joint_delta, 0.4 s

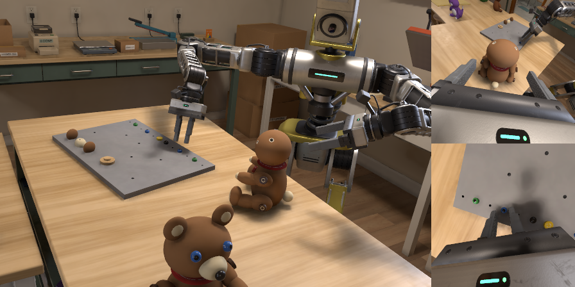R joints 96 99 -100 127 -106 67 33, 370 -408 59, 41 -2 -91, -4 -100 1, 25. L joints 81 29 -67 68 -49 69 -62, 542 13 211, -7 -90 -43, -100 7 0, 110. Torso joints 358. Base. Camera 1607 17 625, -89 -22 -40, -28 96 8

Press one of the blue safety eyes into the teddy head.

R470479472477469448519500 L483443489481483466492500 B500500500
